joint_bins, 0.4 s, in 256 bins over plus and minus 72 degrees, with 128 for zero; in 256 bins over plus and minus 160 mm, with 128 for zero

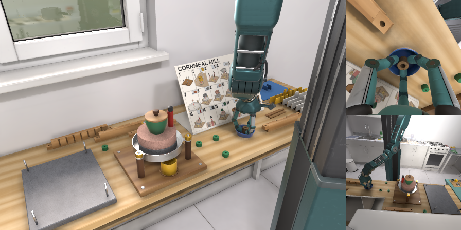R joints 93 22 49 -32 -41 -128, 20 -456 3, 0 0 -100, 58 81 0, 23, tips 0 -21 153, 17 10 152, -16 9 152. Torso joints 819. Base. Camera 140 552 633, 16 -85 -50, -98 -18 -2

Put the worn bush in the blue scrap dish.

128 123 146 135 117 118 54 128 128 128 130 129 128 126 129 128 128 128 128 128
